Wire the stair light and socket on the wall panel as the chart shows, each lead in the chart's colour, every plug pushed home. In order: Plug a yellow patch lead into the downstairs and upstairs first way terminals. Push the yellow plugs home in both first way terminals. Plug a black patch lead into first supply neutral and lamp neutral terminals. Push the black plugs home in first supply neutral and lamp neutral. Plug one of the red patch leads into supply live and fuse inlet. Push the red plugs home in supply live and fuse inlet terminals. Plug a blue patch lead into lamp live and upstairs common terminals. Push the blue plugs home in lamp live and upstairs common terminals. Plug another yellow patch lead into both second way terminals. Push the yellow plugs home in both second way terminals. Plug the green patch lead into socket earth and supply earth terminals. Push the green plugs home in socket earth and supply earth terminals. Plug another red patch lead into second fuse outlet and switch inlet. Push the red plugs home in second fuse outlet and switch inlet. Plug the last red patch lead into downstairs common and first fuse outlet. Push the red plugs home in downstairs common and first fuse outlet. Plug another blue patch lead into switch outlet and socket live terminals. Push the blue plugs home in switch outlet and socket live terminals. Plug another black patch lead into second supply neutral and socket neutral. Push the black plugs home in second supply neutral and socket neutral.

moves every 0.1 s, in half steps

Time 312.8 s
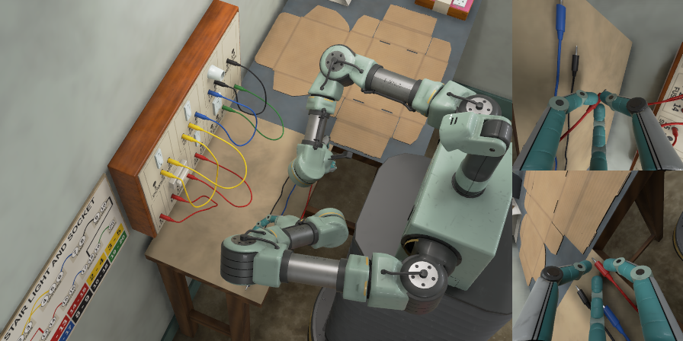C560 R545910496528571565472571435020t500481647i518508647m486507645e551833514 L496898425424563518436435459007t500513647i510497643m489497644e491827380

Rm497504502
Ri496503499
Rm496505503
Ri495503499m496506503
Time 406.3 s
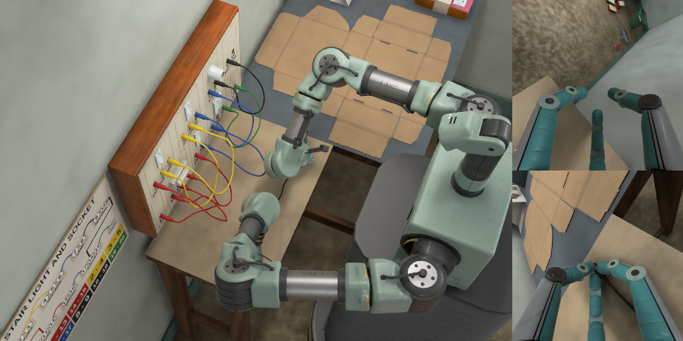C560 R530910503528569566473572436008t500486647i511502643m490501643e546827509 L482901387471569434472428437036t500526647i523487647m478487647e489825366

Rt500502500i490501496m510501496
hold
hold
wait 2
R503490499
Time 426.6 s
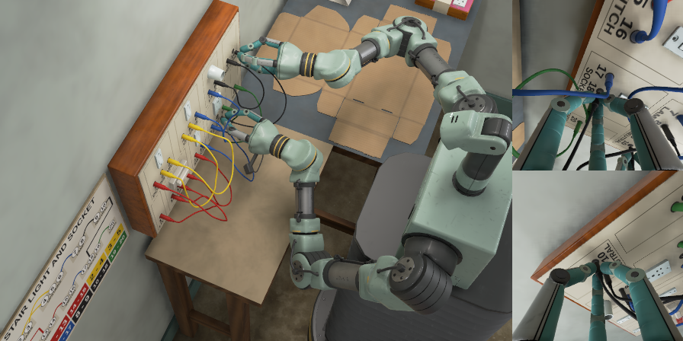C560 R488827519403507525480540410008t500489647i511506647m490506647e598841546 L477864493417510554449446433007t500510647i511494647m490494648e532887397

Rt500522486i474485480m526485479 Lt500476484i468518475m532518475
Rt500525483i471483475m530483474 Lt500474482i466519471m534519471
R502498494t500524484i471483476m529484475 L503498497t500475483
L505498498
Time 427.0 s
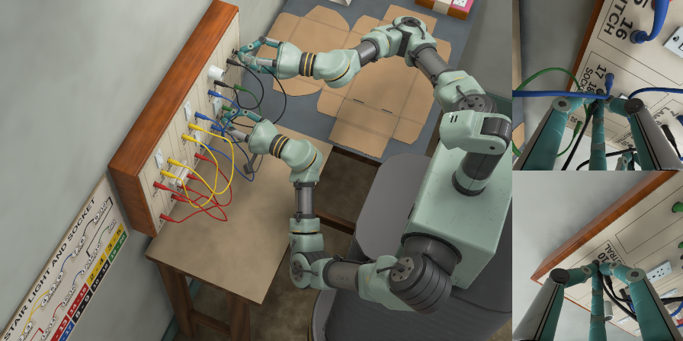C560 R488827519403507525480540411005t500491645i510506645m491505645e598841546 L477864493417510554449446433004t500508646i511495647m491496647e532887397

Rt500523485 Li466518472
hold
hold
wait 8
R500498496 L499496497
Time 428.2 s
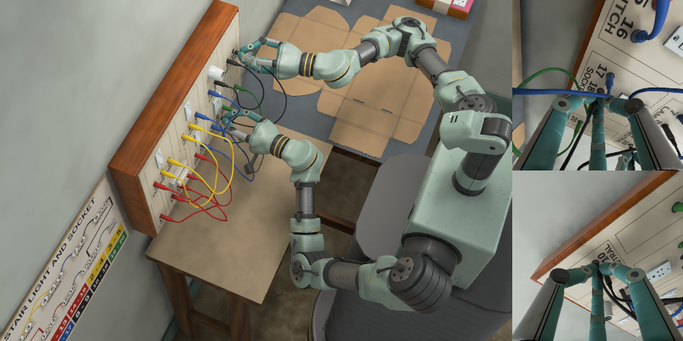C560 R488827519403507525480540411005t500491645i510506645m491505645e598841546 L478864493417510554449446433004t500508646i511495647m491496647e532887397

R497498497 L496496500
R492498499 L490496503
R487498501 L486496503
R483498504 L483496504
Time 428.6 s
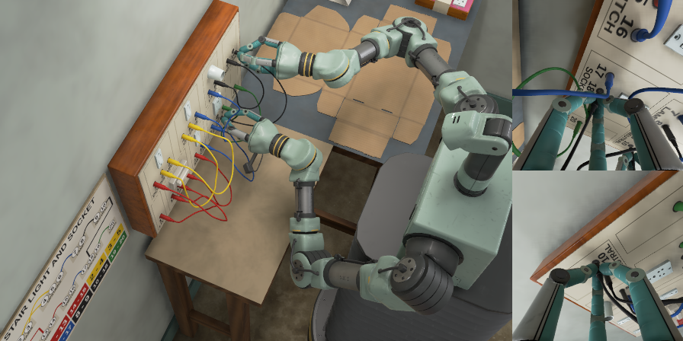C560 R488827519403507525480540411004t500491645i510506645m491505645e598841546 L477864494417510555449446433003t500508645i511495647m491496647e532886398

R480500507 L479496505
R481500505 L478498506
R481500505 L481498505
L483498506
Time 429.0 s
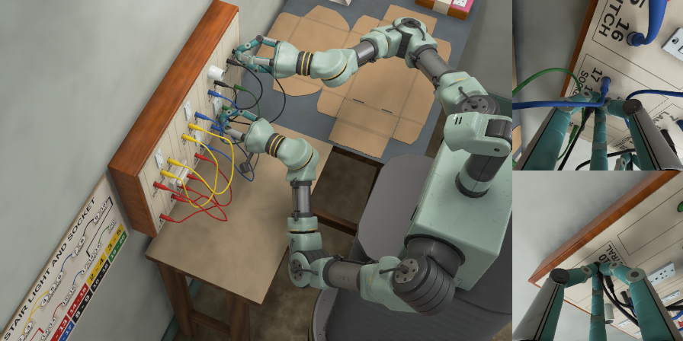C560 R486826520403507525480540411004t500491645i510506645m492505645e597841545 L474863494416510554450446432000t500502643i508502644m493500645e530885398

Lt500483488i470511476m531513474
L497504507
Lt500508504i495496502m505498501
hold
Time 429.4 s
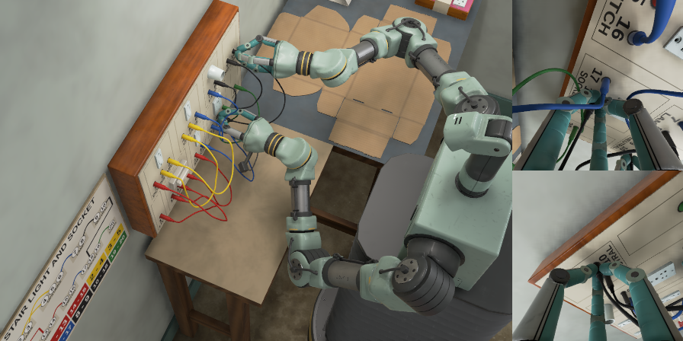C560 R486826520403507525480540411004t500492645i510506645m491505645e597841545 L474863494417510554450446432001t500505644i511502647m490500648e530884398

Rt500520488i475485481m525485481 Lt500508504i501495501m500496500
R491500501t500509495i489493493m511493493 Lt500512502i505489499m494492498
R494500500t500499500i500500501m500500501 L501500503i507487499m492491498
R496500499t500498500i501501500m499501500 L503498499i506488498m493490498
